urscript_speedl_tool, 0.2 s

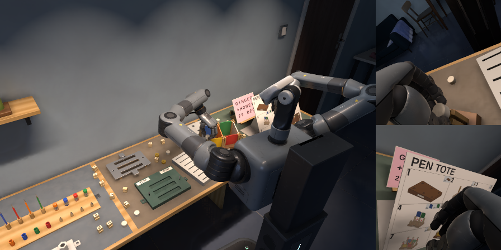R 507 770 1264, 1 100 -1, 11 1 99, 15, tips 17 31 124, 25 63 125, 6 62 125, -13 41 66. L 129 881 1165, 0 100 0, -87 0 50, 15, tips 16 -29 123, 25 -61 124, 6 -61 124, -14 -43 57. Base. Camera 1012, 1 57 82, 100 -2 0

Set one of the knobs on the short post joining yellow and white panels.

speedl(in_tool([0.000, 0.000, 0.000, 0.00, 0.00, 0.00]), a=5) # right
rq_move(215) # right
set_thumb([0.000, 0.000, 0.000]) # right
set_index([0.000, 0.000, 0.000]) # right
set_middle([0.000, 0.000, 0.000]) # right
set_ring([0.000, 0.000, 0.000]) # right
speedl(in_tool([-0.002, -0.002, 0.011, -0.02, 0.00, 0.02]), a=5) # left
rq_move(255) # left
set_thumb([0.000, 0.000, 0.000]) # left
set_index([0.000, 0.000, 0.000]) # left
set_middle([0.000, 0.000, 0.000]) # left
set_ring([0.000, 0.000, 0.000]) # left
set_base([0.000, 0.000, 0.00])
